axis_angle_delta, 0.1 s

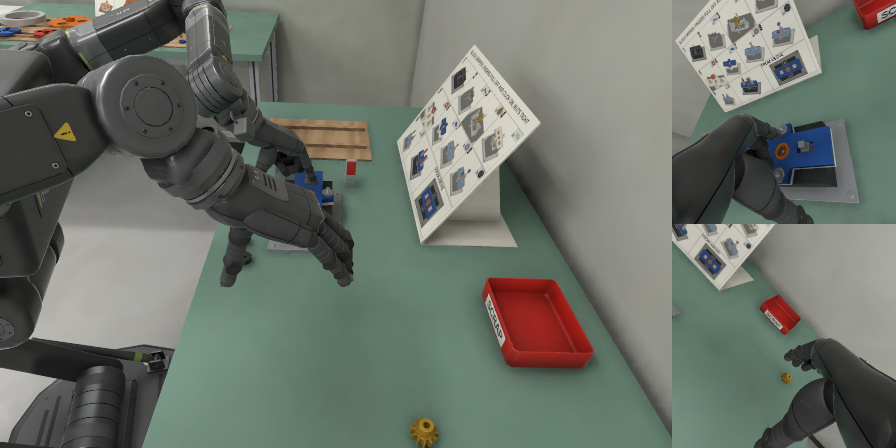R 420 -348 225, 0 0 -100, 100 0 0, 96, tips 15 -12 123, 21 106 124, 4 106 125, -13 107 122, -28 104 102. L 470 -13 107, 0 0 -100, -98 -19 0, 71, tips 15 12 123, 15 -105 124, 6 -43 78, -10 -40 66, -22 -39 59. Base. Camera 378 -688 557, 22 76 -62, 97 -24 4

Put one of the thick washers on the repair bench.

right position: 0.0 0.0 0.0
left position: 0.4 0.1 0.2; rotation: 0.06 0.05 -1.00 1.0; gripper: 6.3; thumb: 0.0 -1.0 0.1; index: 0.0 0.5 0.1; middle: 0.0 0.0 -0.3; ring: 0.0 0.0 0.0; little: 0.0 0.0 0.0
base: 0.0 0.0 0.0
